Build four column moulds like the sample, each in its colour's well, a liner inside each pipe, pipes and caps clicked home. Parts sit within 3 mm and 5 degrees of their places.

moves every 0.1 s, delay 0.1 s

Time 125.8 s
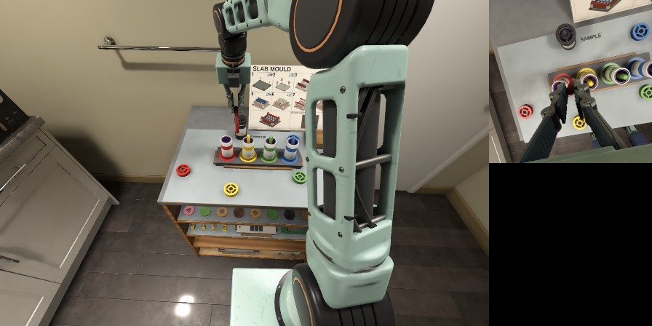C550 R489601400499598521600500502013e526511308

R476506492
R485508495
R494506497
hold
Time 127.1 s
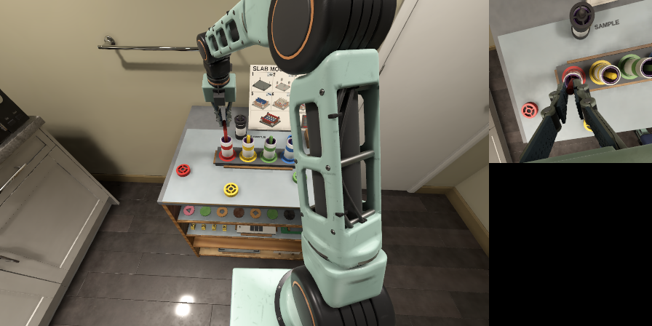C550 R480616397499598521600501502013e520514311

R501525499
R500519500
R500518499
R500511500
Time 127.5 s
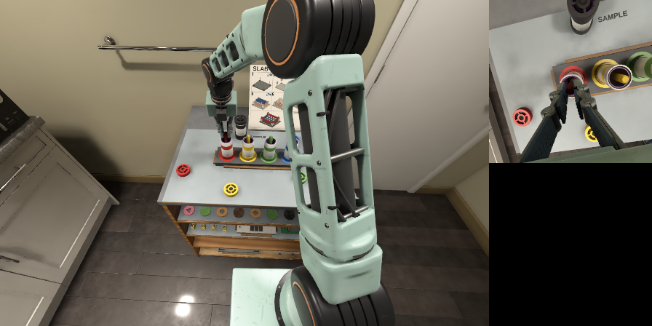C550 R480627397498598521600502502013e519517315

R500503500
hold
hold
R500500500500500500512
hold
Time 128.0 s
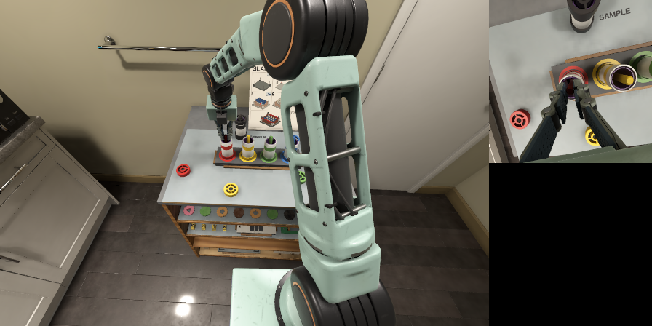C550 R480631397498598521600502502013e519518316

hold
hold
hold
hold
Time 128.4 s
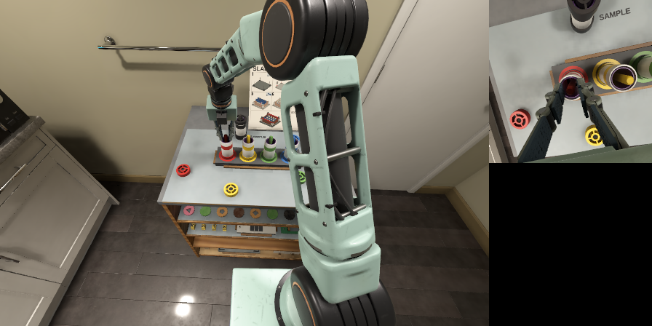C550 R480631397498598521600502502025e519518316

R500489500
R499478500
R493469497499498500500
R485468494497496499513
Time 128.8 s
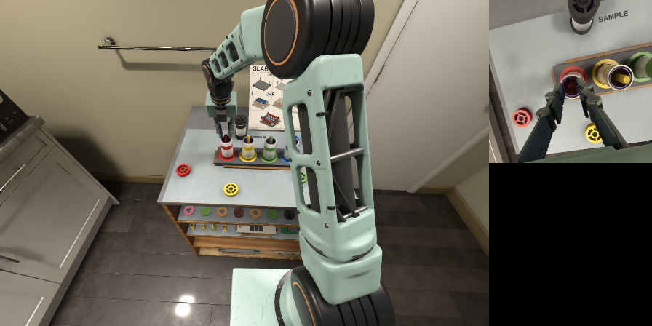C550 R480626397498598521600502502025e519517314

R472474489496495499500
R461481484496494499525
R454489481496493499500
R454496481496493499516
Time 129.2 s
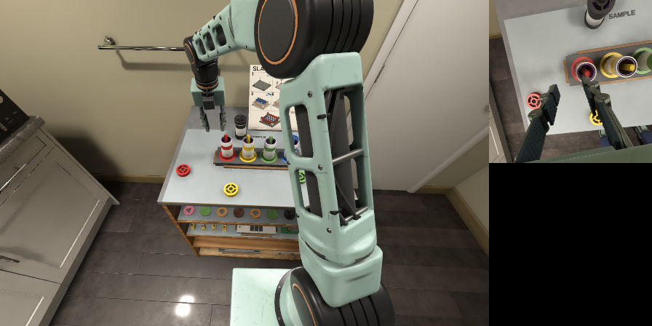C550 R469615392498599516600501510049e516516312

R454503482495493499500
R454509482495492499517e479517512
R457519483496493499500
R463528485496494499500
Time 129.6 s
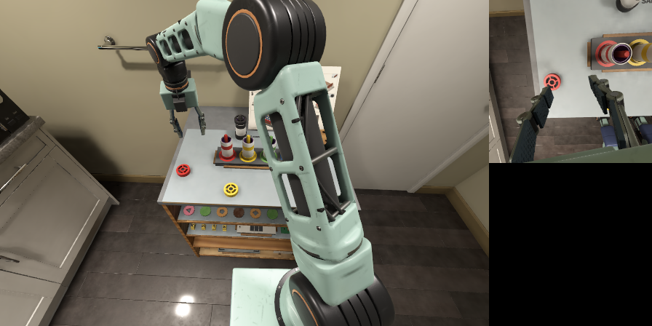C550 R449615384498600509598500520071e507521315

R472537488497494500500
R480543492497495500500
R488543495497496500500
R493540498498496500500
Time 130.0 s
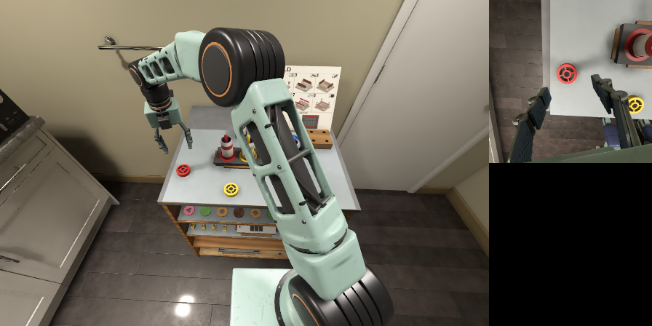C550 R437628379499600504596500528075e498531321

R498535499499497500500
R500530500499498500500
R500524500499498500500
R500518500
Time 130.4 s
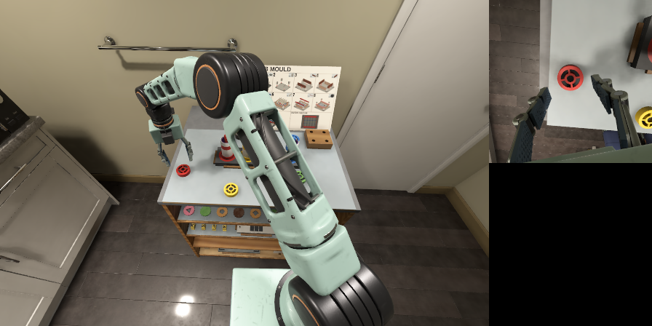C550 R434644378500600501594500533075e495539325

R500509500
hold
R500500500
hold
R500502500
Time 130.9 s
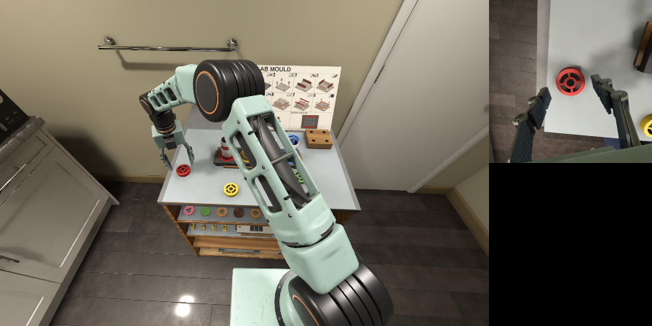C550 R434651378500600500594500534075e494541326

R500509499
R500517499
R500520500
R500518501500500500470
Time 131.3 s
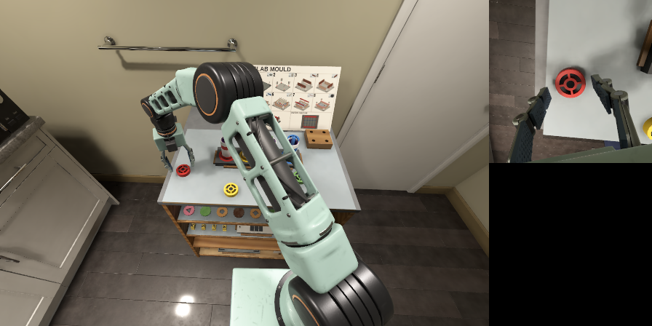C550 R434654378500600500594500534075e493543327

R500511500
R500505500
hold
hold
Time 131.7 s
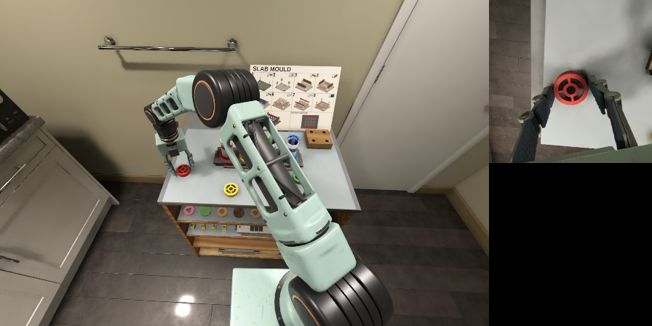C550 R434660378500600500594500534056e492546328

hold
hold
R502489501
R504477502
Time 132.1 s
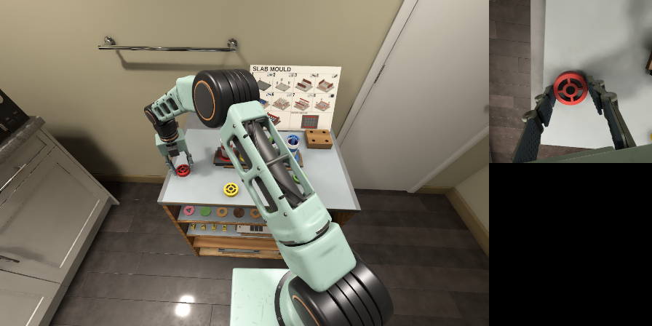C550 R434660378500600500594500534056e492546328

R510467504
R518464507
R526463511499501500500
R532464513499501500500
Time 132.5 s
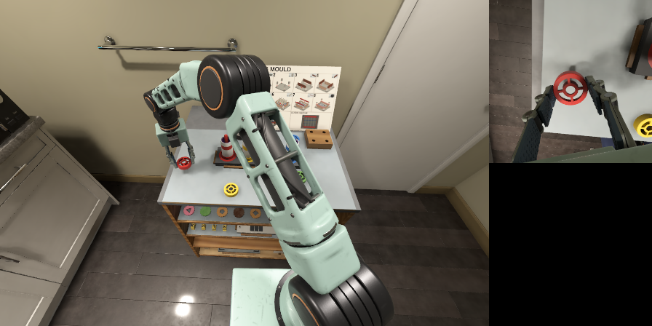C550 R439647380500600501594500534055e497538326

R537465515e528481498
R538468515500501500500
R540471517500502500500
R541472517
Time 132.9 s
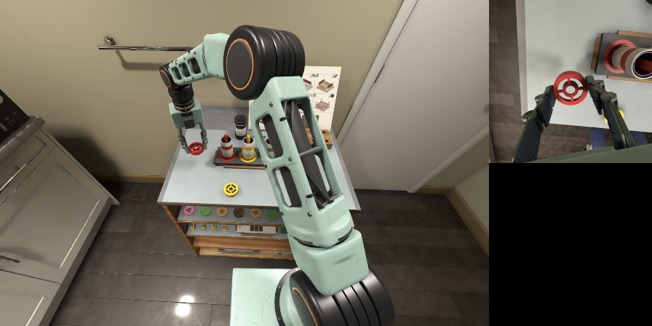C550 R452634385499600500594501533055e508530324

R539477516499501499500
R537482516500501499500
R533488514
R528493511500501500500
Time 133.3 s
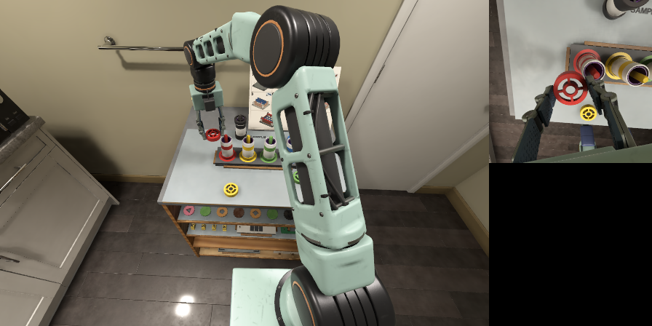C550 R471622393499600500595501531055e518525323

R519501508
R511508506
R505508502500500499500
hold
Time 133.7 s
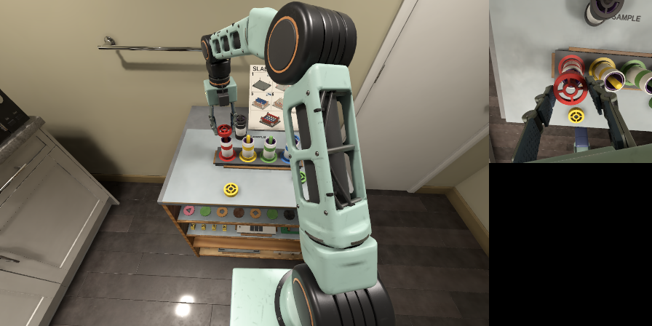C550 R480622397499600500595501530055e522525324

hold
hold
R500505500
R500511500
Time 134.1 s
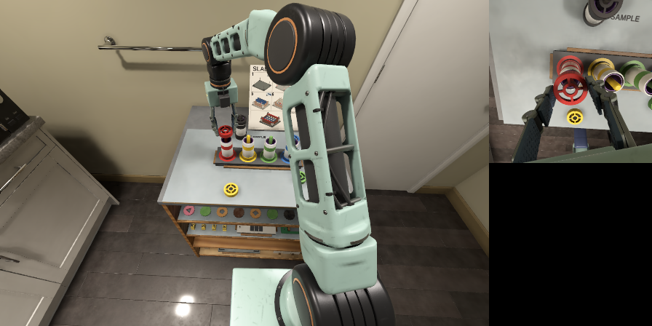C550 R480622397500600500595500530055e521525324

R500517500
R500520500
R500520500
R500518500
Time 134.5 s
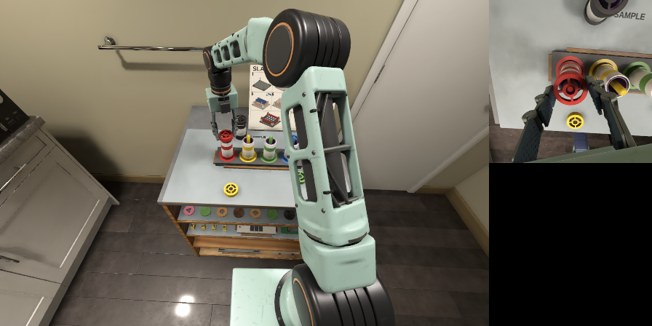C550 R480629397500600500595500530055e521527326

R500517500
R500516500
R500516499
R500519499
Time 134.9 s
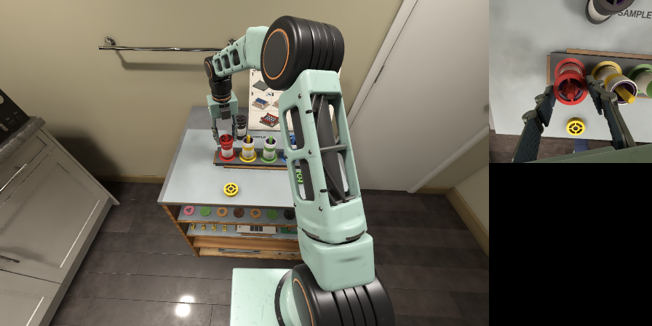C550 R480634398500600501595500530055e520529328

hold
R501517498
R500505499
R500495499
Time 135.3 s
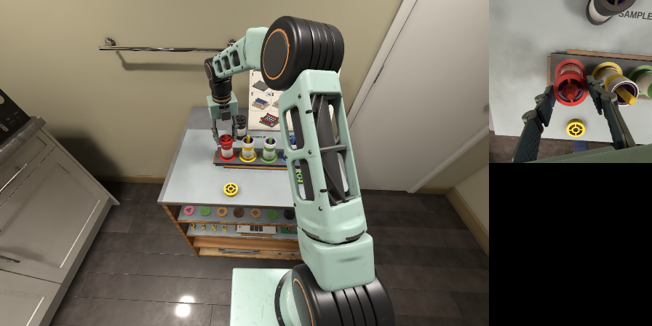C550 R480635398499600502595500530055e520529328

R500493499
R500493500
hold
hold
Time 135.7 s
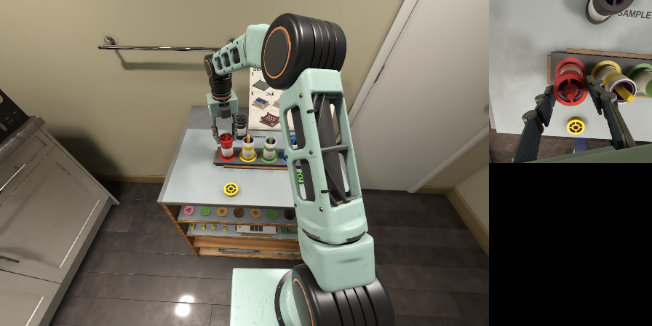C550 R480633397500600501595500530055e521528327

hold
hold
R500503500
R500507500500500500513
hold
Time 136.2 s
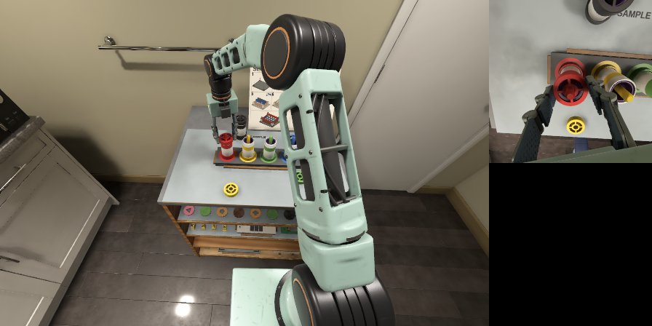C550 R480633398500600500595500530055e520528327

hold
R500501500
hold
R500500500
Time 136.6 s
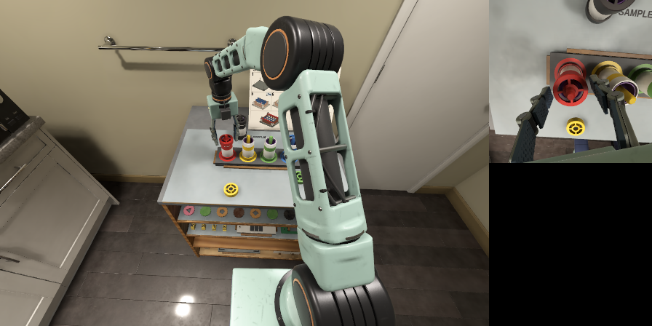C550 R480635397500600500595500530068e520529328

hold
hold
R500488499
R500478496
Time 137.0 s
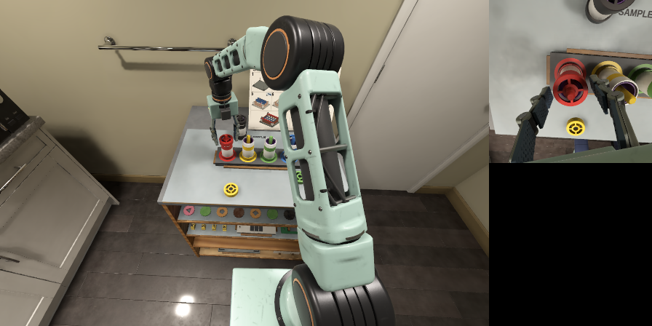C550 R480634397500600500595500530068e520529327

R502479482500499500500
R504490468500498500504
R506502458500497500500
R507513453499497500506e510479477
